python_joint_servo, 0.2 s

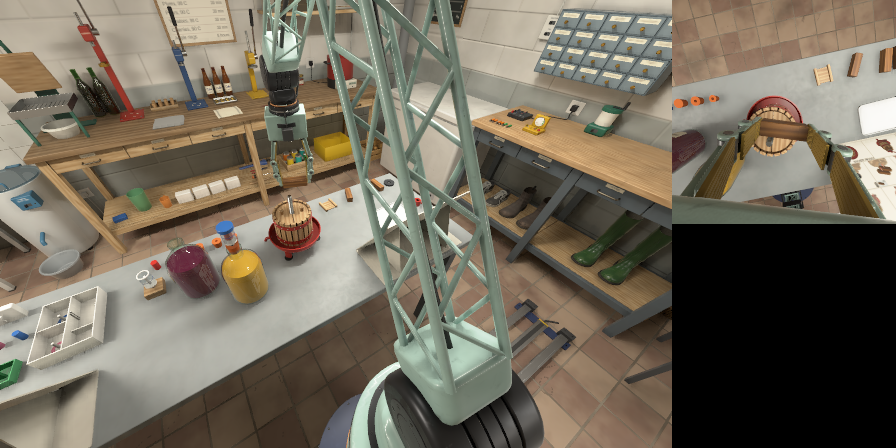R joints 6 33 100 -1 46 14, 795 -91 1077, 2 -1 -100, -34 -94 1, 87. Torso joints 155. Camera 51 169 1588, 62 -36 -70, -50 -86 0
arm.servo_j([0.112, 0.575, 1.749, -0.018, 0.800, 0.249])
arm.gripper.move(0.087)
torso.move(0.155)

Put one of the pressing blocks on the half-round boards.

arm.servo_j([0.085, 0.566, 1.762, 0.004, 0.808, 0.192])
arm.gripper.move(0.072)
